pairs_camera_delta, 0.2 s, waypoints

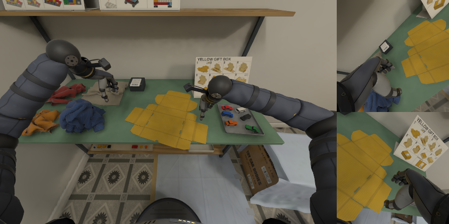R 169 5 570, -4 78 62, 23 -60 76, 63, tips 15 10 125, 21 86 126, 4 88 125, -12 87 122, -28 91 108. L -267 -82 521, -2 75 66, -15 65 -75, 63, tips 15 -9 125, 21 -86 126, 4 -88 125, -12 -87 122, -28 -91 109. Base. Head 0 46. Camera 573, 0 -70 -72

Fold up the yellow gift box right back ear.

R: position x=+23 y=+10 z=+50 rotation rx=-1.7 ry=+2.2 rz=+3.0 grip=-20 thumb thumb_x=+0 thumb_y=+10 thumb_z=-1 index index_x=+0 index_y=-7 index_z=+0 middle middle_x=+0 middle_y=-4 middle_z=+0 ring ring_x=+0 ring_y=-2 ring_z=+0 little little_x=+0 little_y=-4 little_z=+0 | L: position x=+16 y=-2 z=+55 rotation rx=-1.0 ry=+1.9 rz=+1.9 grip=-20 thumb thumb_x=+0 thumb_y=-10 thumb_z=-1 index index_x=+0 index_y=+7 index_z=+0 middle middle_x=+0 middle_y=+4 middle_z=+0 ring ring_x=+0 ring_y=+2 ring_z=+0 little little_x=+0 little_y=+4 little_z=+0 | base forward=+0 left=+0 turn_left=+0.0
